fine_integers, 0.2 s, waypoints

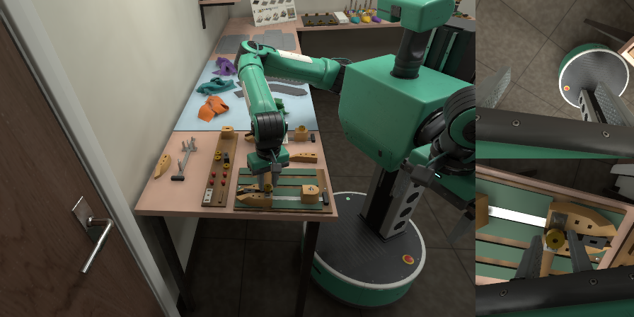R 556 55 893, 0 -1 -100, 100 -6 0, 32. L 398 399 1058, 0 0 -100, 0 -100 0, 110. Base. Camera 828 599 1492, -25 -74 -63, -93 37 -7
55553,5470,89338,22851,21454,-50,3212,39823,39945,105816,-31413,-14,37,11000,0,0,0

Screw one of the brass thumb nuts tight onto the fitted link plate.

55559,5467,89339,16552,26690,-133,3212,39841,39931,105811,-31402,-15,24,11000,-10,3,4
